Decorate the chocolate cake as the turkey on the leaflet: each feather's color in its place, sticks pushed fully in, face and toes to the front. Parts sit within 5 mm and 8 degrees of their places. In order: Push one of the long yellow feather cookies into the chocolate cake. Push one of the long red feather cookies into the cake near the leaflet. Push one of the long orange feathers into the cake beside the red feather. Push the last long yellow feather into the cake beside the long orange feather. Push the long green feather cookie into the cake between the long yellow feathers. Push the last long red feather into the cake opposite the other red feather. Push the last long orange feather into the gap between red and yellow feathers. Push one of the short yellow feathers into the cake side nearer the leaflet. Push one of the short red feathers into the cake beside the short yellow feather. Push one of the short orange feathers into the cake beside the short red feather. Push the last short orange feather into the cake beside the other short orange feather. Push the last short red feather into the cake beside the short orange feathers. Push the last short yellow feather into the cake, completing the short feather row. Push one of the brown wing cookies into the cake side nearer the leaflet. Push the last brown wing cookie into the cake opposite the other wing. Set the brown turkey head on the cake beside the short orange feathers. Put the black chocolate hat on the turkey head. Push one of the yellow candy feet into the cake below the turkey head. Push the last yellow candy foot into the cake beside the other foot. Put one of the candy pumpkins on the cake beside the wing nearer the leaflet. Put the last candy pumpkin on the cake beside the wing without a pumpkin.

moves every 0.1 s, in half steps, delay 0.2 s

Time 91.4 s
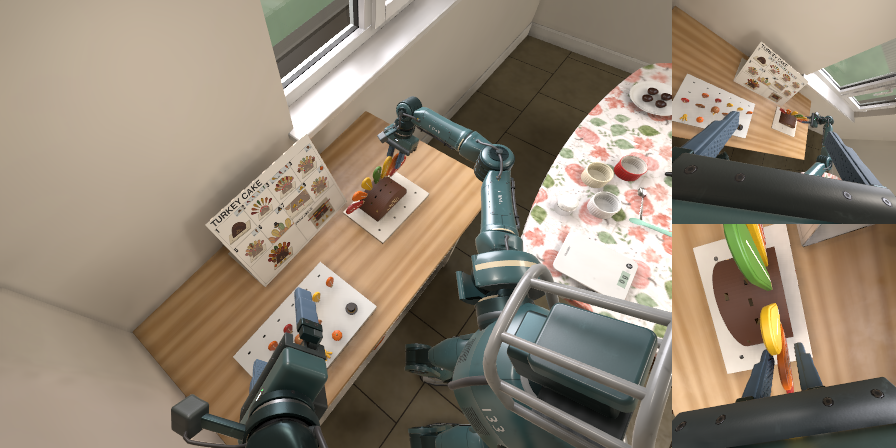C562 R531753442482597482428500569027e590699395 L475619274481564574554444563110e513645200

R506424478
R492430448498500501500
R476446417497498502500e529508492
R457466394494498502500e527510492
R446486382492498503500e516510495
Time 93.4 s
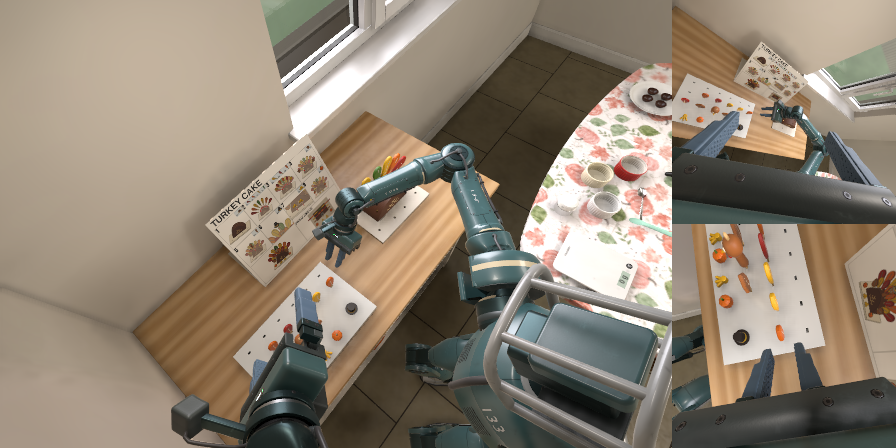C562 R477747346472588462424504565027e562696395 L475619274481564574554444563110e513645199

R476532466
R487516487
R496504498
hold
hold
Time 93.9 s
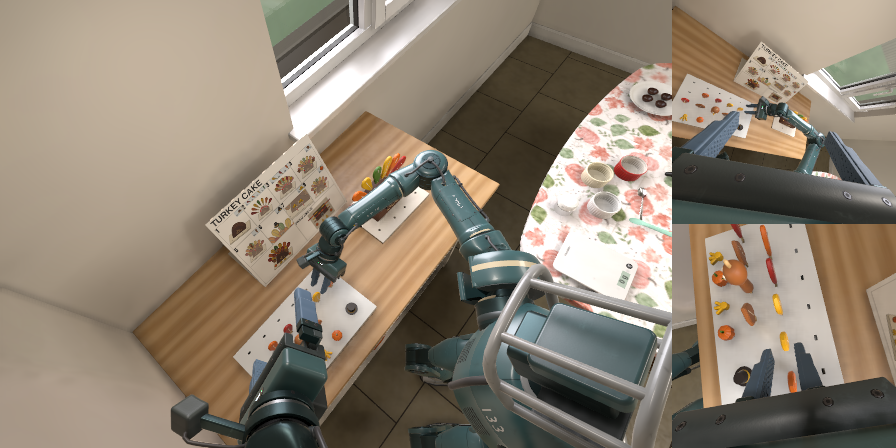C562 R467755332471587460424504565027e548697391 L475619274481564574554444563110e514645200

R494516492500502503494
R489532486500506503500
R485540481
R484540482498502501494
R489530486
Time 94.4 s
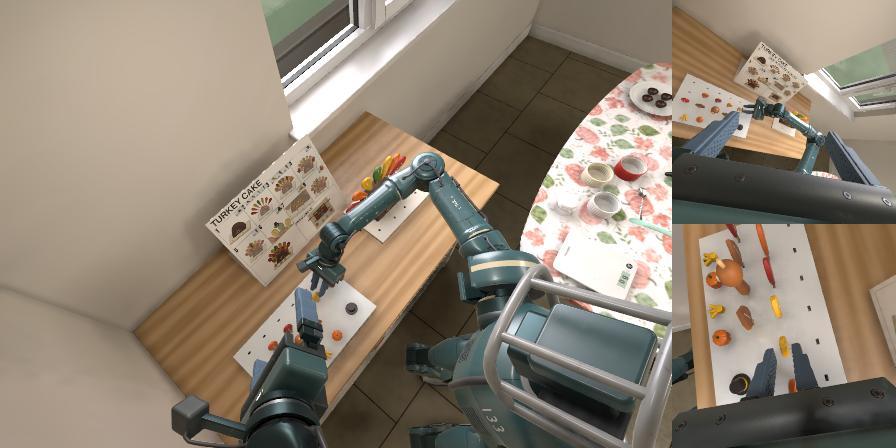C562 R466759330469586461425503566021e546698390 L475619274481564574554444563110e513645200

R495516494501500502495
R498506497
R499502498500500500497
hold
hold
